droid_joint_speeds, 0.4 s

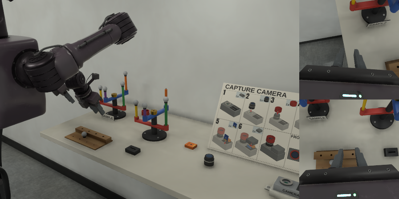R joints 112 14 -117 127 -72 -26 20, 428 -43 1000, 55 1 -83, 2 -100 0, 31. L joints 99 74 -116 115 -43 -16 -72, 525 285 963, 51 -15 -85, -28 -96 0, 25. Torso joints 781. Base. Camera -416 -997 1483, 74 58 -33, 61 -79 -3

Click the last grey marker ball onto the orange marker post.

[-0.06, -1.02, -0.14, -0.37, -0.01, 0.07, 0.77, 0.72, 0.00, -0.02, 0.00, 0.00, 0.00, -0.01, 0.01, 0.77, 0.002, 0.000, 0.000, 0.000]
